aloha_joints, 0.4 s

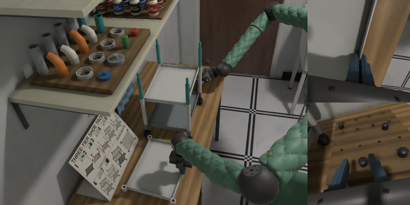R joints 65 61 -103 112 -13 -51 -76, 789 -339 83, 89 1 -45, 1 -100 0, 40. L joints 84 60 -113 105 -101 64 -46, 699 393 60, -1 1 -100, -100 6 1, 3. Torso joints 781. Base. Camera 446 1259 1298, 29 -70 -65, -95 -30 -10
[1.469, 1.049, -1.980, 1.827, -1.766, 1.112, -0.797, 0.02, 1.140, 1.064, -1.797, 1.946, -0.222, -0.890, -1.323, 0.36, 0.781, 0.000, 0.000, 0.000]

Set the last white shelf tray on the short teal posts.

[1.583, 1.094, -1.934, 1.921, -1.703, 1.232, -0.773, 0.00, 1.132, 1.052, -1.796, 1.929, -0.224, -0.899, -1.312, 0.36, 0.781, 0.000, 0.000, 0.000]
